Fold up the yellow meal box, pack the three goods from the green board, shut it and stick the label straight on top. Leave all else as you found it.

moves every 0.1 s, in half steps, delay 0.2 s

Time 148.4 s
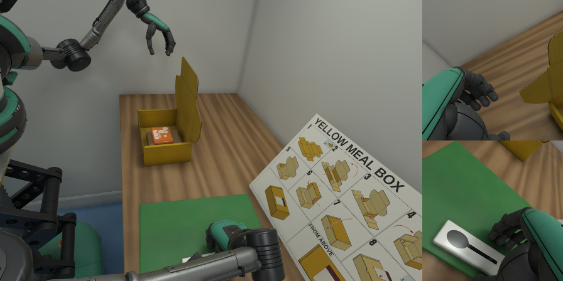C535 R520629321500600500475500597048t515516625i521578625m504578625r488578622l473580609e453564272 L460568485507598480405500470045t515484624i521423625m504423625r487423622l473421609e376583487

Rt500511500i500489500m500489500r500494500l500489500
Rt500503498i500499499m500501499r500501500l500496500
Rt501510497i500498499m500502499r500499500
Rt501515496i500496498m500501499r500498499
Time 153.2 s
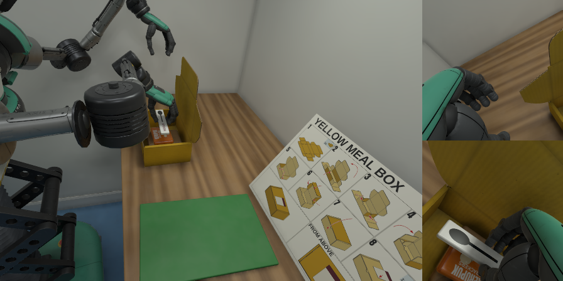C535 R472608431500600500595500531024t515527624i521566625m504566625r487566621l472564609e467553340 L460568485506598480405500470045t515484624i521423625m504423625r487423622l473421609e376582487

hold
R500528502
R498556502
R498558502e499522508
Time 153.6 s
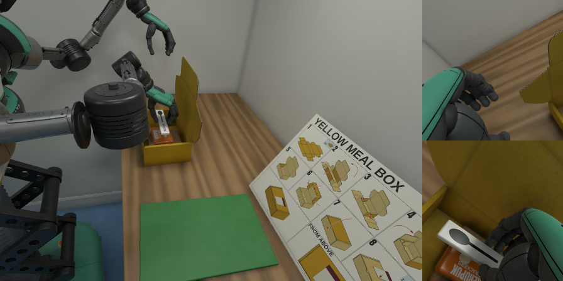C535 R472610431500600500595500531024t515527624i521566625m504566625r487566621l472564609e467554340 L460567485507598480405500470045t515484624i521423625m504423625r487423622l473421609e376582487

R498540502t500509498i500494498m500497499
R498520500t500503500i500498500m500499500
R498508500t500499500i500501500m500501500r500501500l500501500
Rt500499500i500502500r500502500l500502500
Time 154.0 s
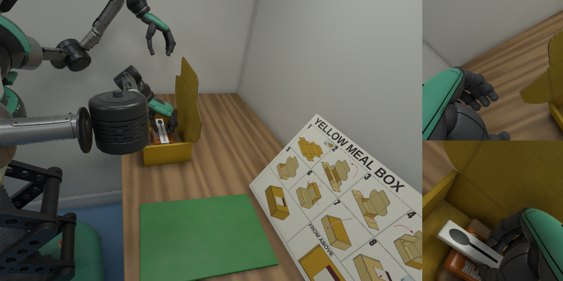C535 R472619431500600500595500531025t515526624i521566625m504566625r487566621l472564609e467558341 L460568485506598480405500470045t515484624i521423625m504423625r487423622l473421609e376583487

Rt500499500i500502500m500502500r500503500l500503500
Rt500499500i500502500m500502500r500503500l500503500
Rt500495500i500505500m500506500r500506500l500507500
Rt500489499i500511500m500511500r500511500l500514500
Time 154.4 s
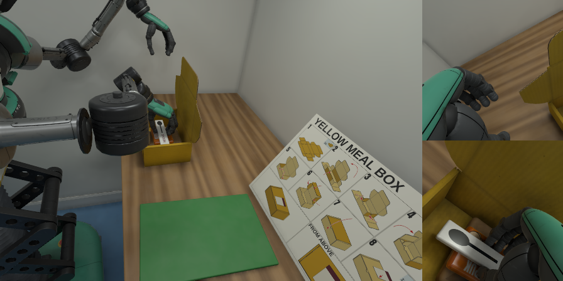C535 R472620431500600500595500531030t515524625i521569625m504569625r487569621l472567610e467558341 L460568485507598480405500470045t515484624i521423625m504423625r487423622l473421609e376582487

Rt500489499i500511500m500511500r500511500l500515500
Rt500493500
hold
hold
